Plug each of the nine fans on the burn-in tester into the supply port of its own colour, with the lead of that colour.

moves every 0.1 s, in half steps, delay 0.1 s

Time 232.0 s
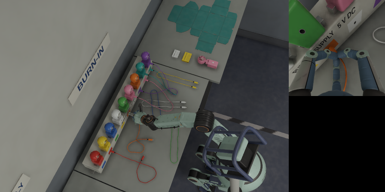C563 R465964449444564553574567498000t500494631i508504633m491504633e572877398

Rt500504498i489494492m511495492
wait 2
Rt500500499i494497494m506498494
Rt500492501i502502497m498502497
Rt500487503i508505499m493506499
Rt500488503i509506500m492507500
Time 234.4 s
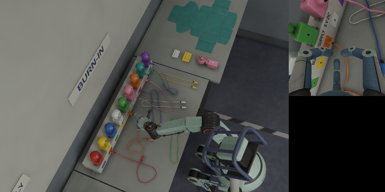C563 R478953435461566564551573455023t500481633i517510632m483510633e579871390

R511494471489532509500
R511496469489534509500
R509496469489534509500
R511496471489534509500
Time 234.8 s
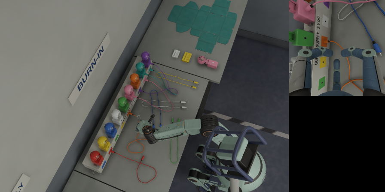C563 R480952429473570566532572438023t500481633i517510632m483510633e577872388

R511498471489534509500
R509498469489534507500
R507500469489534505500
R509502471491536505500
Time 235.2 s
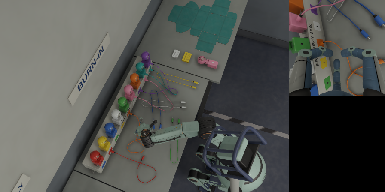C563 R483952422486574566511567427023t500481633i517510632m483510633e573874386

R509502471491536505500
R509504471491534505500
R509504471491534505500
R509506473494536503500
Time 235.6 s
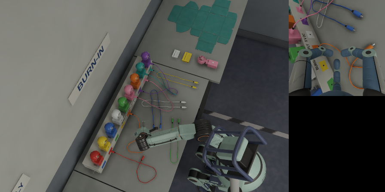C563 R485952416500578563488563423023t500481633i517510632m483510633e568878384

R507508471494538501500
R507510473494536501500
R507512473494534501500
R507514473494536499500
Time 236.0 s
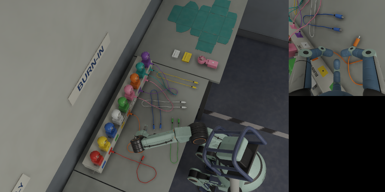C563 R488954409516581557466559426023t500481633i517510632m483510633e562884382

R507518473494536497500
R507524475496536496500
R507530475497536494500
R502540480497526492500
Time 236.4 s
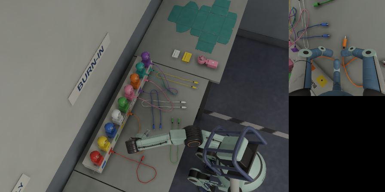C563 R489959403533581548449558436023t500481633i517510632m483510633e554892381

R503546486499514490500
R503532492501506494500
R500510498500502498500
R500500500
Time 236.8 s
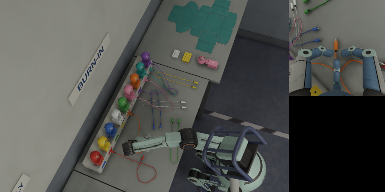C563 R490966401540580545448560440023t500481633i517510632m483510633e550898380

hold
hold
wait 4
R501502506500516500500
R501504512500530500500
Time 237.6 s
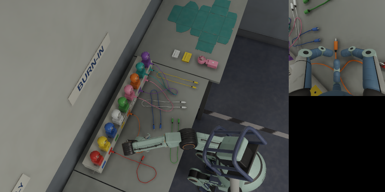C563 R490966401542580544445560442023t500481633i517510632m483510633e550899381

R501504514500536500500
R503504512500536500500
R503504512500536500500
R503504514500536500500
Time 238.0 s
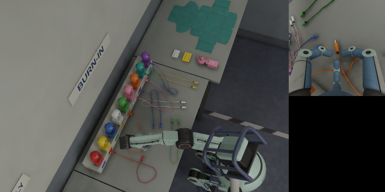C563 R491967404553580529430560461023t500481633i517510632m483510633e545908385

R503504514500534500500
R505506515500532502500
R507510509500522500500
R510514503
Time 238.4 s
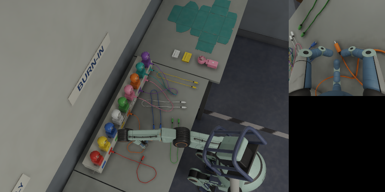C563 R492968406557580518424560476023t500481633i517510632m483510633e543913389

R508514501
R506512501t500505500i496498500m504498500
R502512500
R500512500t500505500i496498500m504498500
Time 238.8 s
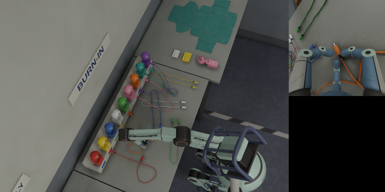C563 R493971406557580518424560476017t500484633i515509632m485508633e544912389

Rt500504500i496497500m504498500
Rt500504500i496498500m504498500
Rt500504500i496498500m504498500
R500502500t500504500i495498500m505498500
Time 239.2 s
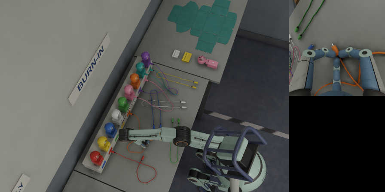C563 R493971406557580518424560476009t500489633i512506633m489506633e544912389

Rt500502499i496498498m504498498
R500502500t500503498i494497496m506497496
Rt500503498i493497495
R500500500
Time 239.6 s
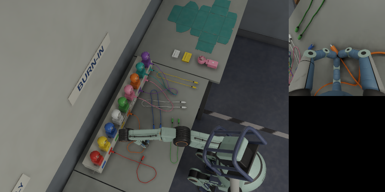C563 R493971406557580518424560476005t500491631i510505632m490505633e544912389

R500494500m506497496
R500490500t500502499i494497496m507497495
R500482500t500503499i493497496
R500478500t500503499i493496495m507497495
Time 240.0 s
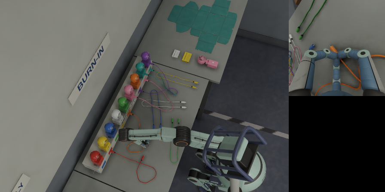C563 R493969406557580518424560476002t500493630i509505632m491504632e544911389

R500474500t500503499i492496495m508497495
R502472500t500504499i491496494m509496494
R504478500t500504498
R502484500500500502500i491495493m510496493
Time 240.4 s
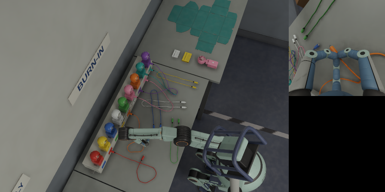C563 R494964406557580518424560476001t500494630i509505633m491504633e544910389

hold
hold
hold
hold
hold
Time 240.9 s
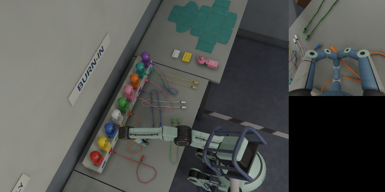C563 R494963406557580518423559476001t500494630i509505633m491504633e545909389

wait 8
R500486502502488500500
R499472506506478501500
R501466510508470503500
R502468518508466503500
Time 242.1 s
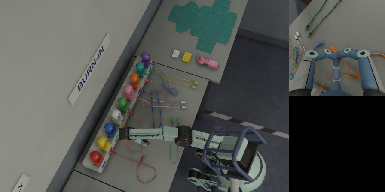C563 R493959407554580526426560469001t500494630i509505633m491504633e547904387

R504470524510464503500
R503474528510464503500
R505478531510462501500t500504498i490495493m511495492
R505480533510464499500i489494492
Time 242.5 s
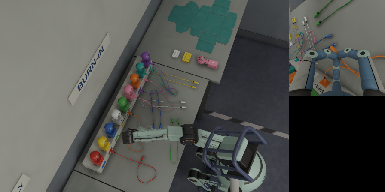C563 R494953415541578547437561452001t500494630i509505633m491504633e555892386

R503482532510464497500t500506497i488494491m512494491
R505482535511464495500
R505484535511464495500m513494490
R504486537511464495500i488493490
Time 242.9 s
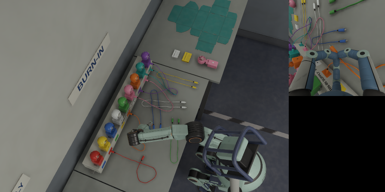C563 R494949422530574561451566443001t500494630i508505633m491504633e562884386

R504486539511464491500
R504486539511466489500t500506496i487493490
R504488539511466489500
R504488539511466489500
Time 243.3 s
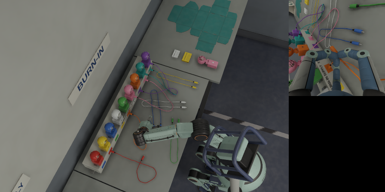C563 R495946430516567572472574438001t500494630i508505633m491504633e569878387

R504488541511466489500m514494489
R504490541511468487500
R504490541512468485500
R504492543512468485500
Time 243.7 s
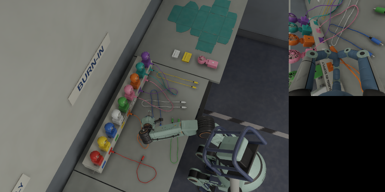C563 R495943441501559581498581441001t500494630i508505633m491504633e575873389

R504492543512468485500
R504492545512468483500
R504492543512470481500
R502492544512470481500
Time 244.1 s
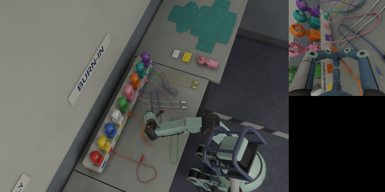C563 R496942449490553584519584449001t500494630i508505633m491504633e581870391

R502494544514470481500
R503494547514470481500
R503494547514472479500
R501494546514474479500
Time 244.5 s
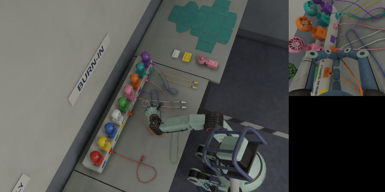C563 R496940461477546586544584467001t500495630i508505633m491504633e585868393

R501496546512472477500
R501496546512472477500
R501496546514474477500
R499498546514474477500
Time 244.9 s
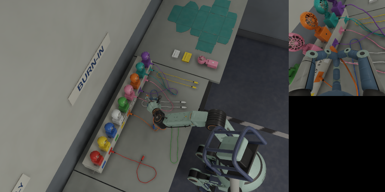C563 R496939469468543584560578483001t500495630i508505633m491504633e587867395

R497500546515474475500
R497500546515474475500
R496500544514476477500
R496502544515476475500
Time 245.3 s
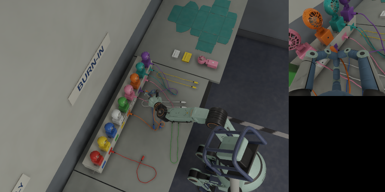C563 R495939481458540581576565507001t500495630i508505633m491504633e587867398

R494506542513476475500
R492508541513476475500
R486512537510480481500
R483516530507486487500
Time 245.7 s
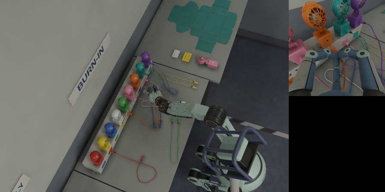C563 R492941489452541577583549526001t500495630i508505633m491504633e586869402

R488512517
hold
hold
hold
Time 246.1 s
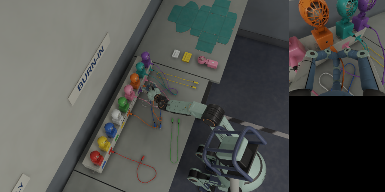C563 R491943491451541577584547529001t500495630i508505633m491504633e584871404

hold
hold
hold
hold
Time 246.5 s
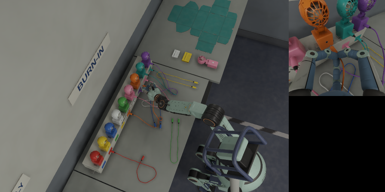C563 R491943491451541577584547529001t500495630i508505633m491504633e584871404

hold
hold
hold
hold
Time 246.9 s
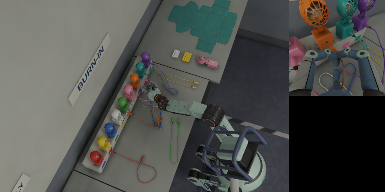C563 R491943491451541577584547529001t500495630i508505633m491504633e584871404

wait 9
R494498501500498500500
R489496505498496500500
R487496505496496502500
R487496505496496502500
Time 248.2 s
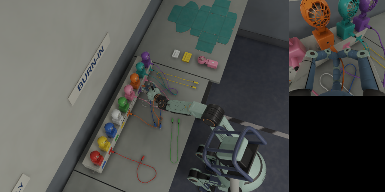C563 R489942492450542575583547530001t500495630i508505633m491504633e584871404

R489502505
R489506505
R491508505
R493506505
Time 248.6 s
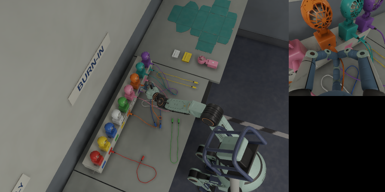C563 R487943493448543574583548530001t500495630i508505633m491504633e582872405

R494502503
R492498503
R490498503
R490498503
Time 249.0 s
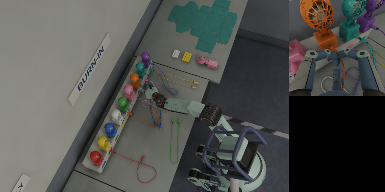C563 R486943494448543574583548530001t500495630i508505633m491504633e581873406

R487498505
R485500507
R483500506t500506496i487492489m514492489
R483502506
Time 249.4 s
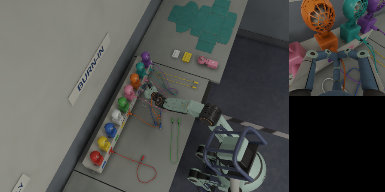C563 R484943494448543574583548530001t500496630i508506633m491505633e580874407

R487502505
hold
R496500504
R500500502
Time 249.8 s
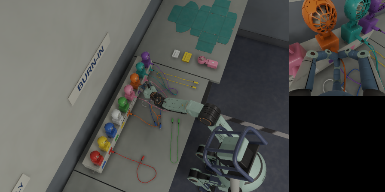C563 R483943494448543574583548530001t500496630i508506633m491506633e580874407

R504500498
R508500497
R506500499t500505497i488493491m513493490
R502500500t500504497i489494492m512495491
